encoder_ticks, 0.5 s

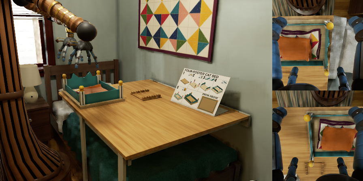R joints 63 63 -111 137 61 -97 32, 406 -180 324, -7 0 -100, 71 70 -5, 195, tips 0 -110 179, 110 0 179, 0 110 179, -110 0 179. L joints 53 77 -115 136 66 -83 41, 409 159 324, -7 0 -100, -70 71 5, 195, tips 0 110 179, 109 0 179, 0 -109 179, -110 0 179. Torso joints 637. Base. Camera -181 -1853 645, 51 81 -29, 85 -53 2
2769,2763,787,3604,2737,940,2415,195,0,-110,179,110,0,179,0,110,179,-110,0,179,2652,2920,734,3592,2799,1102,2520,195,0,110,179,109,0,179,0,-109,179,-110,0,179,637,0,0,2048

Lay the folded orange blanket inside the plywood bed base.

2796,2777,782,3638,2730,936,2418,195,0,-109,178,110,0,179,0,110,178,-110,0,179,2682,2934,728,3633,2778,1100,2529,195,0,110,179,109,0,179,0,-110,179,-110,0,178,637,0,0,2048
